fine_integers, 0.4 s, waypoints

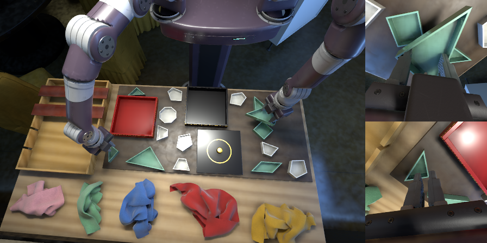R 521 -420 888, 0 1 -100, -83 55 1, 13. L 345 242 892, -1 0 -100, -91 -41 0, 51. Base. Camera 667 -79 1645, -34 -5 -94, -7 100 -3
52143,-42007,88827,-14844,27681,160,1321,34512,24247,89248,26395,-17004,-89,5056,0,0,0

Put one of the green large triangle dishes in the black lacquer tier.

52118,-42020,88832,-14842,27676,160,1321,32219,15359,89141,17046,-26308,16,5616,-6,12,1
